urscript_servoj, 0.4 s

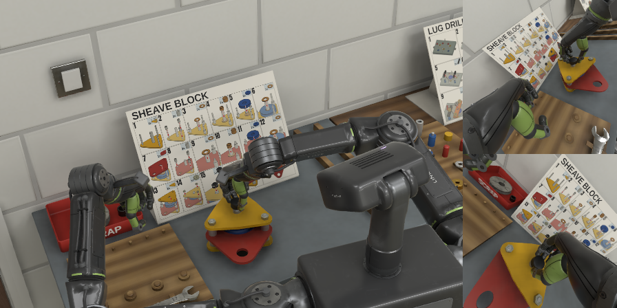R joints 112 -4 -89 86 -103 80 -105, 442 168 117, -1 0 -100, 95 31 -1, 24, tips 15 27 124, 21 65 125, 4 66 125, -13 60 121, -28 62 109. L joints 87 84 -54 97 114 -88 -2, 396 387 166, -12 -23 -96, -89 46 0, 25, tips 16 -19 107, 16 -74 108, 6 -44 74, -10 -40 66, -21 -39 60. Torso joints 305. Base. Camera -752 471 1178, 78 -19 -60, -28 -96 -5
servoj([1.9609, -0.0746, -1.5570, 1.4987, -1.7974, 1.3904, -1.8278]) # right
rq_move(191) # right
set_thumb([0.015, 0.027, 0.124]) # right
set_index([0.021, 0.065, 0.125]) # right
set_middle([0.004, 0.066, 0.125]) # right
set_ring([-0.013, 0.060, 0.121]) # right
set_little([-0.028, 0.062, 0.109]) # right
servoj([1.5169, 1.4600, -0.9369, 1.6949, 1.9910, -1.5408, -0.0389]) # left
rq_move(189) # left
set_thumb([0.016, -0.019, 0.107]) # left
set_index([0.016, -0.074, 0.108]) # left
set_middle([0.006, -0.044, 0.074]) # left
set_ring([-0.010, -0.040, 0.066]) # left
set_little([-0.021, -0.039, 0.060]) # left
set_torso([0.305])
set_base([0.000, 0.000, 0.0000])

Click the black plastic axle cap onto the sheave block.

servoj([1.9540, -0.0784, -1.5640, 1.4964, -1.8043, 1.3840, -1.8243]) # right
rq_move(231) # right
set_thumb([0.016, 0.046, 0.119]) # right
set_index([0.021, 0.057, 0.122]) # right
set_middle([0.004, 0.056, 0.122]) # right
set_ring([-0.013, 0.060, 0.122]) # right
set_little([-0.022, -0.039, 0.059]) # left
